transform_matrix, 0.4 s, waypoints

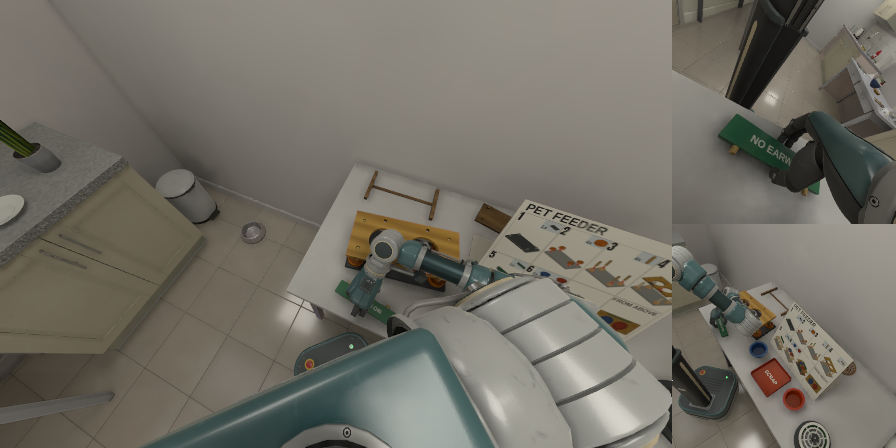R 215 -155 22, 0 0 -100, -60 80 0, 38, tips 15 19 124, 23 71 125, 6 72 125, -10 40 61, -21 40 55. Base. Camera 114 -28 726, 47 -17 -86, -35 -94 0
matrix: -0.799 -0.601 -0.001 0.215 -0.601 0.799 -0.001 -0.155 0.001 0.000 -1.000 0.022; gripper: 0.038; thumb: 0.015 0.019 0.124; index: 0.023 0.071 0.125; middle: 0.006 0.072 0.125; ring: -0.010 0.040 0.061; little: -0.021 0.040 0.055
base: 0.000 0.000 0.000

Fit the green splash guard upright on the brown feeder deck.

matrix: -0.820 -0.572 0.003 0.219 -0.572 0.820 0.008 -0.157 -0.007 0.005 -1.000 0.094; gripper: 0.023; thumb: 0.016 0.033 0.122; index: 0.023 0.063 0.123; middle: 0.006 0.064 0.123; ring: -0.010 0.041 0.058; little: -0.021 0.041 0.053
